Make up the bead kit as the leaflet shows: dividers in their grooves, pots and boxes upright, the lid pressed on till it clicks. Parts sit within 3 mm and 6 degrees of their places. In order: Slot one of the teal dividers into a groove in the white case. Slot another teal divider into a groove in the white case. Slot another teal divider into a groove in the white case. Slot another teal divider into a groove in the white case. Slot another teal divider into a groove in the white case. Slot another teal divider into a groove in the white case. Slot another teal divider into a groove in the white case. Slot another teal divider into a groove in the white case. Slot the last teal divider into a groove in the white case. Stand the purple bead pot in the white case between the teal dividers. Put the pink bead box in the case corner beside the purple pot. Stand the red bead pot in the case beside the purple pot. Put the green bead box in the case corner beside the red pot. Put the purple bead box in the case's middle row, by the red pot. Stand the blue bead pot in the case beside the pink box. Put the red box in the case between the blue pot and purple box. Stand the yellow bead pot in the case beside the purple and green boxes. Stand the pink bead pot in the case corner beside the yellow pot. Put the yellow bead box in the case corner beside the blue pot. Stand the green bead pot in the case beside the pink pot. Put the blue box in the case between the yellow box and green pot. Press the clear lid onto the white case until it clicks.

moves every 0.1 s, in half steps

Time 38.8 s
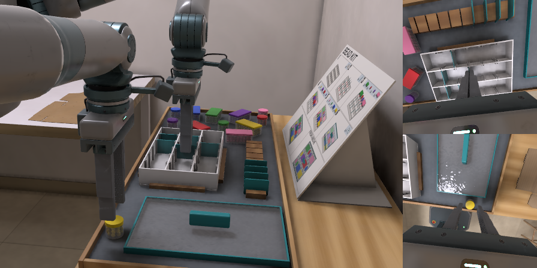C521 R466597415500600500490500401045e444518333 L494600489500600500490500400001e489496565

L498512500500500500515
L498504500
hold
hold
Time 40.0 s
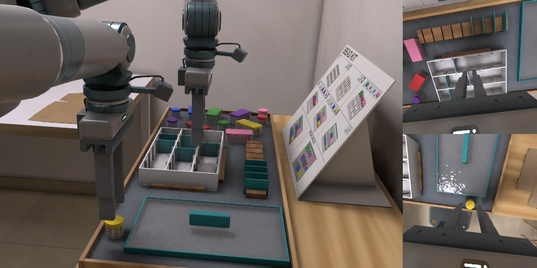C521 R466597415500600500490500401045e444518333 L503594486500600500490500400016e489494563

L642494458e527530438
L636500459e528536434
L617502466e525538436
L584506475e518530451
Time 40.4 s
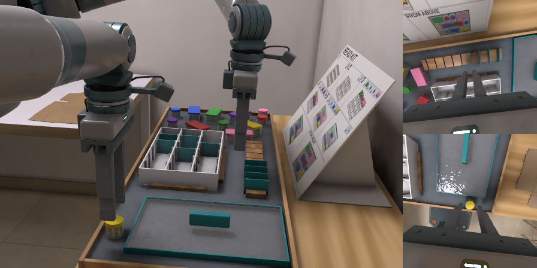C521 R466597414500600500490500401045e444518333 L526594479499600500491500400016e493499553

L551508486
L525508494
hold
hold
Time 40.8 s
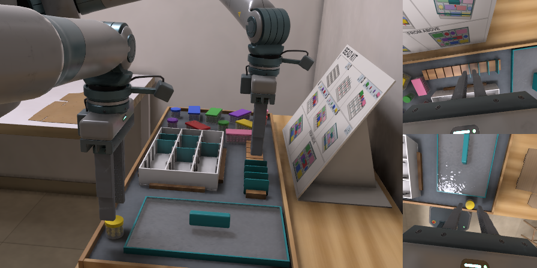C521 R466597415500600500490500401045e444518333 L533595477499600500490500400016e495501549

hold
hold
L498510502
L498520502
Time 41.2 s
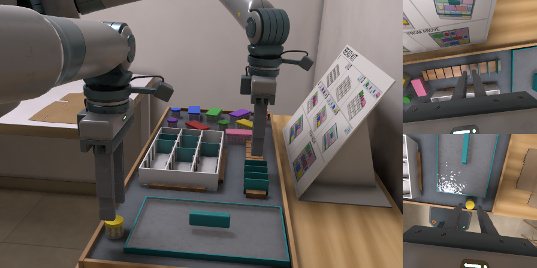C521 R466597414500600500490500401045e444518333 L533595477500600500490500400016e495501549

L498532502
L498536502
L498534502
L498526500
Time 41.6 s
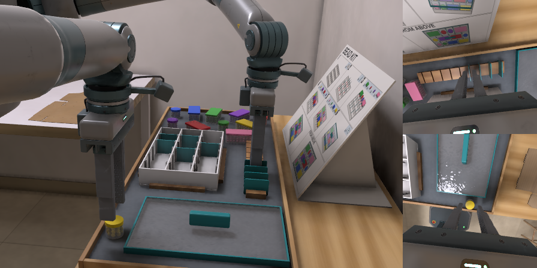C521 R466597414500600500490500401045e444518333 L533602477500600500491500400016e496505548

L498514500
hold
hold
hold
L498498502500500500484
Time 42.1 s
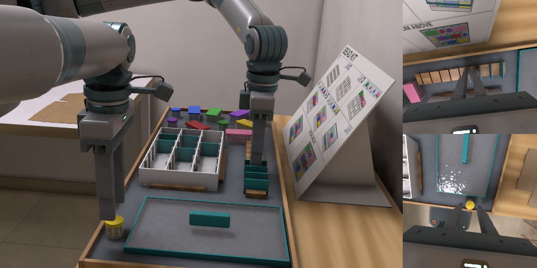C521 R466597414500600500490500401045e444518333 L533603477500600500490500400016e496506548

hold
hold
hold
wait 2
L498492500
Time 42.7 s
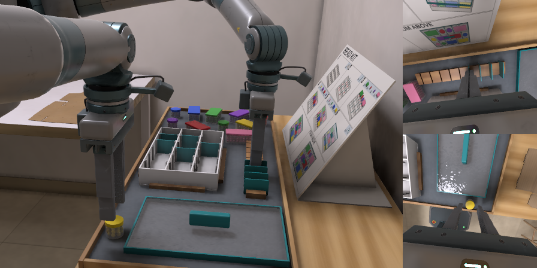C521 R466597414500600500490500401045e444518333 L533603477500600500490500400001e496506548

L498482500
L498462500
L498440502
L488432505e487460513
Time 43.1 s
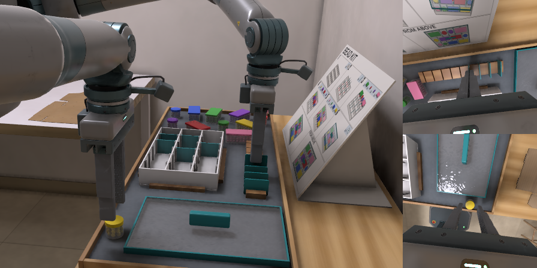C521 R466597415500600500490500401045e444518333 L533598477500600500490500400001e496504549

L471436514
L442454525
L410470539
L392486545e475468564
